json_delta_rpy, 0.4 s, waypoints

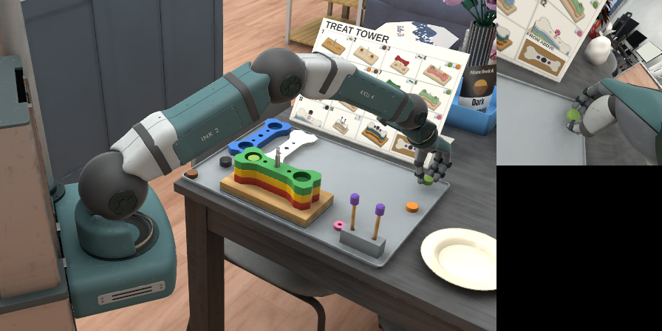R 803 113 41, 0 0 -100, 99 13 0, 22, tips 16 28 124, 24 65 125, 6 65 126. Base. Camera -29 -864 834, 30 79 -54, 94 -35 2

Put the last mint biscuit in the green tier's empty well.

{"arm": {"position": {"x": -93.3, "y": 8.9, "z": 30.1}, "rotation": {"roll": 0.2, "pitch": -0.1, "yaw": 1.6}, "grip": 0.08, "thumb": {"thumb_x": -0.1, "thumb_y": 3.6, "thumb_z": -0.8}, "index": {"index_x": -0.2, "index_y": -1.2, "index_z": -0.4}, "middle": {"middle_x": 0.0, "middle_y": -3.1, "middle_z": -1.0}}}
